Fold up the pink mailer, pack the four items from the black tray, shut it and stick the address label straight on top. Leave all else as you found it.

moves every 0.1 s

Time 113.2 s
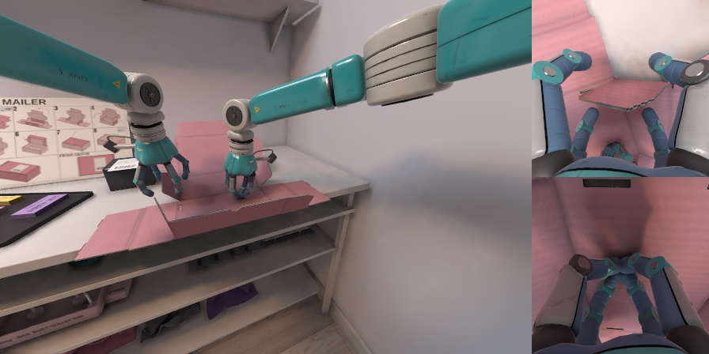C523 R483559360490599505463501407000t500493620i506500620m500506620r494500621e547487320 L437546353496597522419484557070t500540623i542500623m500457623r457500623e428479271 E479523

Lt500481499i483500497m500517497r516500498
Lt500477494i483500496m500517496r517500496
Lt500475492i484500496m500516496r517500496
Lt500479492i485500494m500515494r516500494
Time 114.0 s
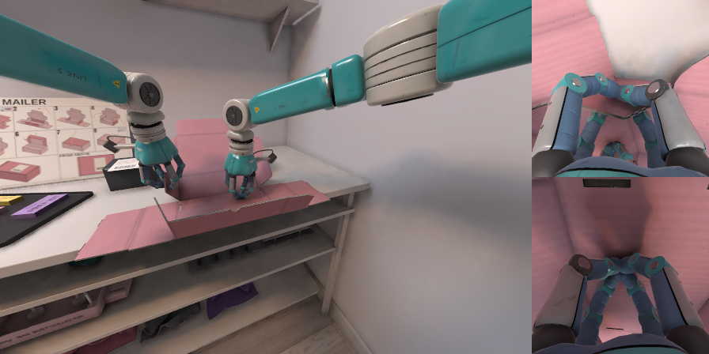C523 R483559360490599505463501407000t500493620i506500620m500506620r494500621e546487320 L437546353496597522419484557007t500502618i510500616m500482619r486500618e427479271 E479523

L499500501t500483491i489500494
L499500501500500500500t500482488i488500493
hold
R501508496t500506497i490500494m500489494r511500493
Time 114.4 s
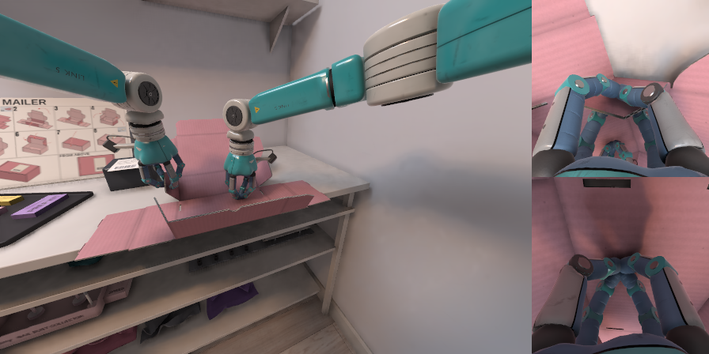C523 R483559360490599505463501407000t500493620i506500620m500506620r494500621e546487320 L437546353497597523420484557006t500501620i508500616m500482619r486500618e427479271 E479523

R502494494t500491502i506500501m500506501r495500500
R503479493t500468505i532500505m500531505r468500504
R502464495t500458503i543500503m500543503r461500504 L500501499
R503461496t500468501i538500501m500538501r461500501
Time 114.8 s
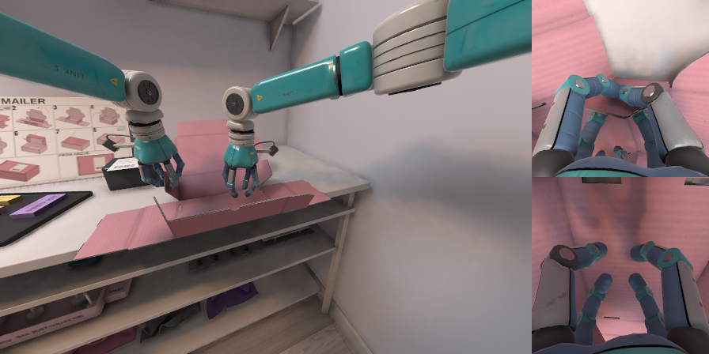C523 R483551357491599504463500407051t500465625i530500625m500530625r471500625e550482322 L437545353497597522420485557006t500501620i508500616m500481619r486500618e427478271 E479523

R506465500500498499500t500482498m500523498
R510470507499496498500
R516478516498494497500
R521484523498492497500
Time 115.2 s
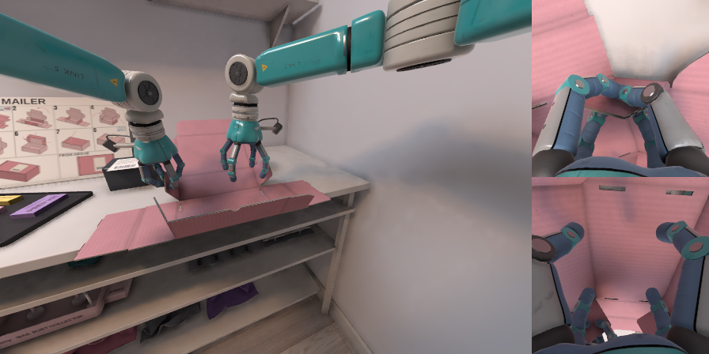C523 R488539360493600502468500405091t500448623i552500624m500552623r448500624e553475323 L437546353497597522420484557006t500501620i508500616m500481619r486500618e427478271 E479523

R523487526498490496500t500499500
R523487526499490496500
R522487525499490496500
R520489523499491496500
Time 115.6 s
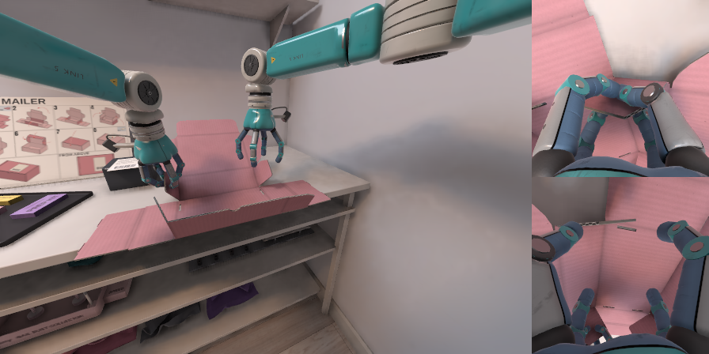C523 R498533371498600499482499402092t500447623i552500623m500553623r447500623e550474322 L437546353497597522420484557006t500501620i508500616m500481619r486500618e427478271 E479523

R512494513
hold
hold
hold
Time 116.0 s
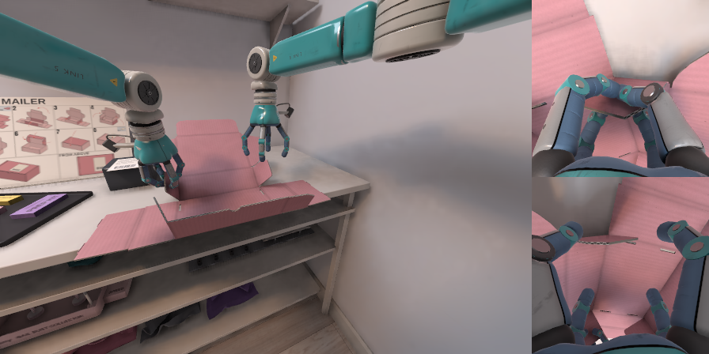C523 R500532375500600499487499401092t500447623i552500623m500553623r447500623e548473322 L437546353497597522420484557006t500501620i508500616m500481619r486500618e427478271 E479523

hold
hold
R500498499
R500497498
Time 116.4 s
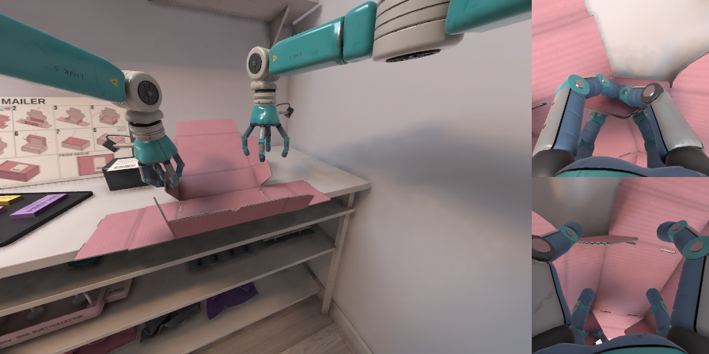C523 R500532375501600499486499401092t500447623i552500623m500553623r447500623e548473322 L437546353497597522420484557006t500501620i508500616m500481619r486500618e427478271 E479523

hold
hold
R501511501
R501522502501499500500
